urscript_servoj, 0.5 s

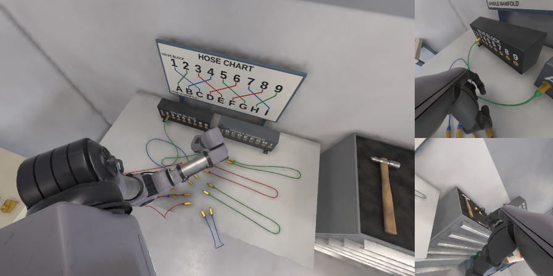R joints -25 15 140 0 -50 0, 406 -311 295, 48 -16 -86, 87 20 44, 96, tips 15 -12 123, 26 105 124, 5 106 125, -16 106 122, -40 102 103. L joints -3 8 98 -14 -103 125, 358 392 86, 22 -14 -96, 55 -80 24, 12, tips 15 -27 108, 23 -66 109, 5 -43 74, -11 -40 66, -27 -38 60. Torso joints 601. Base. Head 62 62. Camera 190 57 896, 22 41 -88, 88 -47 0
servoj([-0.4339, 0.2604, 2.4422, -0.0030, -0.8753, 0.0006]) # right
rq_move(0) # right
set_thumb([0.015, -0.012, 0.123]) # right
set_index([0.026, 0.105, 0.124]) # right
set_middle([0.005, 0.106, 0.125]) # right
set_ring([-0.016, 0.106, 0.122]) # right
set_little([-0.040, 0.102, 0.103]) # right
servoj([-0.0596, 0.1375, 1.7044, -0.2489, -1.7972, 2.1766]) # left
rq_move(222) # left
set_thumb([0.015, -0.027, 0.108]) # left
set_index([0.023, -0.066, 0.109]) # left
set_middle([0.005, -0.043, 0.074]) # left
set_ring([-0.011, -0.040, 0.066]) # left
set_little([-0.027, -0.038, 0.060]) # left
set_torso([0.601])
set_base([0.000, 0.000, 0.0000])
set_head([1.0781, 1.0833])

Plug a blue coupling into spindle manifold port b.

servoj([-0.4333, 0.2582, 2.4419, -0.0040, -0.8748, -0.0014]) # right
servoj([-0.5408, 0.0317, 1.9735, -0.5566, -1.3400, 1.7317]) # left
set_index([0.022, -0.065, 0.109]) # left
set_middle([0.005, -0.044, 0.073]) # left
set_little([-0.027, -0.038, 0.059]) # left
